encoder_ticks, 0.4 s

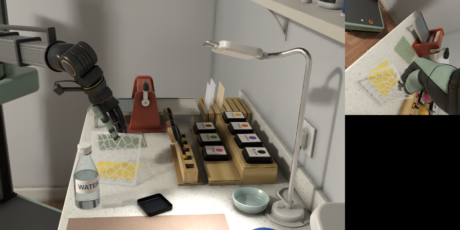R joints 19 97 155 155 28 -92 -145, 775 -171 108, 56 -12 -82, -38 85 -38, 0, tips 15 42 124, 21 53 125, 4 53 124, -12 48 122. Torso joints 570. Camera 1409 -1048 593, -43 82 -37, 88 47 2
2267,3148,155,155,2362,1001,399,0,15,42,124,21,53,125,4,53,124,-12,48,122,570

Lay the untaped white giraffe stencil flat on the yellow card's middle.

2193,3113,125,125,2203,1153,405,0,15,52,121,20,47,123,4,50,123,-13,48,122,570
